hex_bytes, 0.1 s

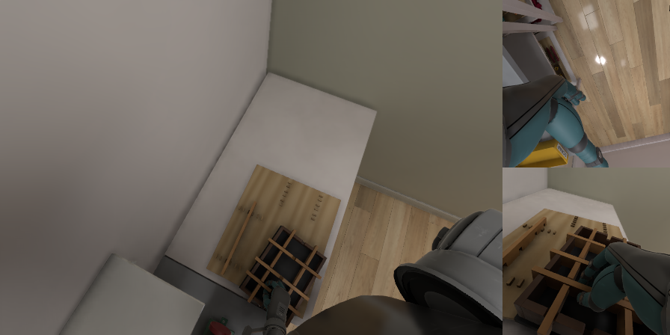R 59 912 -104, -25 94 25, 59 -6 81, 6, tips 15 36 124, 24 58 125, 6 57 125, -10 43 58. L 178 812 -538, -24 32 -92, 7 -94 -34, 96, tips 15 12 123, 21 -106 124, 4 -106 125, -13 -107 122. Base. Head -35 69. Camera 970, 0 93 37, 100 0 0

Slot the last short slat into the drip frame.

8038007FA800800800EDA8007C480780882A8047F983280C800800800800800800800800800000800800800800800800800800800800800800800800800800800
